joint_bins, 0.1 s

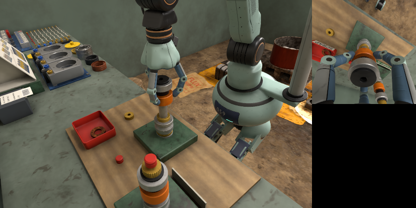R joints -11 9 83 -2 77 -77, 465 87 1050, 1 0 -100, 2 100 0, 51, tips 0 -33 146, 28 17 146, -30 17 146. Torso joints 156. Base. Camera 734 474 1365, -43 -68 -60, -81 58 -7

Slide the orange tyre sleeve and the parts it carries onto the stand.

128 128 133 128 123 129 65 128 128 128 128 128 128 128 128 128 128 128 128 128
